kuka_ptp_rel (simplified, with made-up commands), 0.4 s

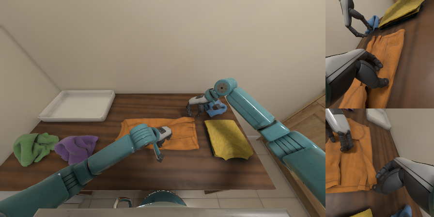R joints 52 33 -41 89 66 -79 -17, 523 -173 876, -17 -5 -98, 59 80 -14, 21, tips 15 29 124, 21 65 125, 4 65 125. L joints 31 18 -57 116 16 -78 25, 392 -8 818, 0 0 -100, -77 64 0, 37, tips 15 -21 124, 21 -73 125, 4 -73 125. Torso joints 300. Base. Head 0 49. Camera 149 0 1352, 66 0 -75, 0 -100 0

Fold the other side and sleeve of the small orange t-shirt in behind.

R: PTP_REL {A1 2.80, A2 -3.52, A3 -1.56, A4 -3.91, A5 -5.53, A6 -3.45, A7 13.26}
R: GRIP(21.2)
L: GRIP(37.8)
L: SET_index({index_x -0.1, index_y 0.6, index_z 0.9})
